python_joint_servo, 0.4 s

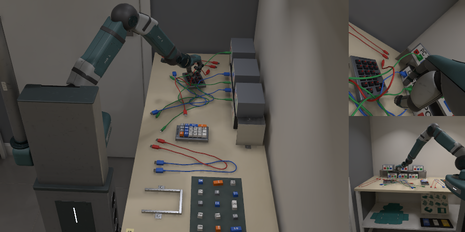R joints 42 40 102 -18 -4, 568 -433 113, 21 -24 -95, 74 -59 32, 15, tips 15 26 124, 15 68 126, 7 44 74. Torso joints 665. Base. Camera -1203 -419 1184, 80 4 -60, 5 -100 0
arm.servo_j([0.725, 0.705, 1.780, -0.312, -0.069])
arm.gripper.move(0.015)
arm.move_thumb(0.015, 0.026, 0.124)
arm.move_index(0.015, 0.068, 0.126)
arm.move_middle(0.007, 0.044, 0.074)
torso.move(0.665)
base.move(0.000, 0.000, 0.000)

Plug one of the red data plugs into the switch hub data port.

arm.servo_j([0.825, 0.536, 2.140, -0.466, 0.456])
arm.move_thumb(0.016, 0.025, 0.125)
arm.move_index(0.015, 0.068, 0.125)
